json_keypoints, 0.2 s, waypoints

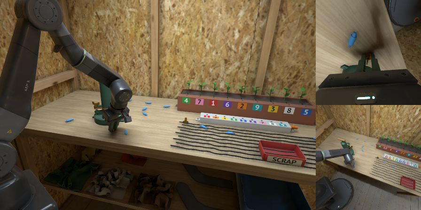R 514 42 877, 2 41 -91, -100 6 1, 16. Base. Camera 32 -677 1341, 69 62 -38, 67 -74 0
{"arm": {"points": [512.3, -6.2, 987.0, 532.3, 41.4, 877.2, 496.6, 43.5, 877.5]}, "base": [0.0, 0.0, 0.000]}

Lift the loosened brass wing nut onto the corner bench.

{"arm": {"points": [512.6, -6.1, 987.3, 538.6, 41.2, 877.5, 490.9, 44.0, 877.8]}}
